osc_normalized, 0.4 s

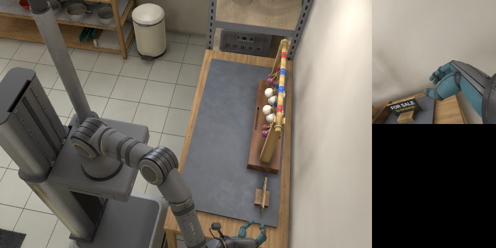R 618 -98 119, 33 90 -29, 94 -33 7, 21, tips 13 23 104, 17 57 105, 4 56 105. Base. Camera 472 -500 1219, -12 56 -82, 98 21 0

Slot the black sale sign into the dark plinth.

[0.101, 0.239, -0.153, -0.132, 0.102, 0.305, 0.47, 0.000, 0.000, 0.000, 0.000, 0.000, 0.000, 0.000, 0.000, 0.000, 0.000, 0.000, 0.000]
